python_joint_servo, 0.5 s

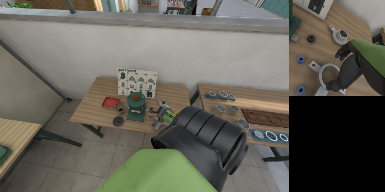R joints -20 29 95 -67 74, 299 -400 88, -12 12 -99, 45 -88 -16, 72, tips 15 5 125, 24 91 125, 6 93 125, -10 40 66. Torso joints 887. Base. Head -40 53. Camera 106 -48 893, 46 -38 -80, -64 -77 0
arm.servo_j([-0.349, 0.510, 1.651, -1.164, 1.291])
arm.gripper.move(0.072)
arm.move_thumb(0.015, 0.005, 0.125)
arm.move_index(0.024, 0.091, 0.125)
arm.move_middle(0.006, 0.093, 0.125)
arm.move_ring(-0.010, 0.040, 0.066)
torso.move(0.887)
base.move(0.000, 0.000, 0.000)
head.move(-0.699, 0.929)

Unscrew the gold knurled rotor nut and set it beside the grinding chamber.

arm.servo_j([-0.191, 0.527, 1.793, -1.391, 1.445])
arm.gripper.move(0.046)
arm.move_thumb(0.015, 0.017, 0.125)
arm.move_index(0.024, 0.076, 0.125)
arm.move_middle(0.006, 0.077, 0.125)
arm.move_ring(-0.010, 0.040, 0.065)
head.move(-0.696, 0.929)
